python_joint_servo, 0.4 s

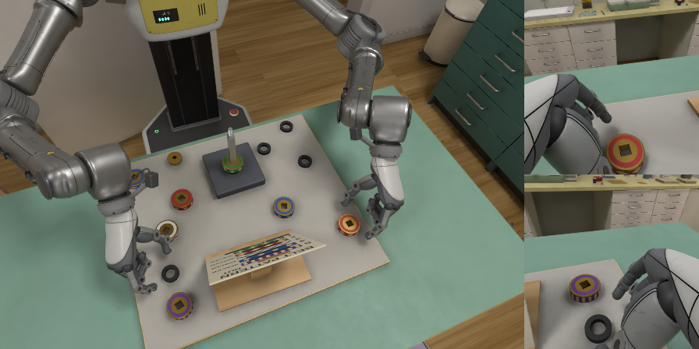R joints 60 48 -39 78 -136 67 -101, 816 -214 866, 28 41 -87, 82 -57 0, 39, tips 13 13 128, 17 89 129, 7 47 80, -11 43 71. L joints 59 45 -44 79 57 -56 61, 847 218 869, 9 -49 -87, -98 -18 0, 49, tips 11 -7 134, 16 -96 135, 7 -47 80, -11 -43 71. Torso joints 581. Base. Camera 1077 -111 1561, -49 20 -84, 34 94 3
right.servo_j([1.041, 0.833, -0.675, 1.355, -2.371, 1.162, -1.759])
right.gripper.move(0.039)
right.move_thumb(0.013, 0.013, 0.128)
right.move_index(0.017, 0.089, 0.129)
right.move_middle(0.007, 0.047, 0.080)
right.move_ring(-0.011, 0.043, 0.071)
left.servo_j([1.033, 0.782, -0.762, 1.378, 0.997, -0.984, 1.057])
left.gripper.move(0.049)
left.move_thumb(0.011, -0.007, 0.134)
left.move_index(0.016, -0.096, 0.135)
left.move_middle(0.007, -0.047, 0.080)
left.move_ring(-0.011, -0.043, 0.071)
torso.move(0.581)
base.move(0.000, 0.000, 0.000)

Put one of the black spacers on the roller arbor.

right.servo_j([1.040, 0.819, -0.682, 1.340, -2.382, 1.150, -1.756])
right.gripper.move(0.034)
right.move_thumb(0.014, 0.018, 0.124)
right.move_index(0.016, 0.085, 0.126)
right.move_middle(0.006, 0.047, 0.080)
right.move_ring(-0.011, 0.043, 0.072)
left.servo_j([1.034, 0.781, -0.763, 1.377, 0.996, -0.984, 1.058])
left.move_thumb(0.011, -0.007, 0.133)
left.move_ring(-0.011, -0.044, 0.071)
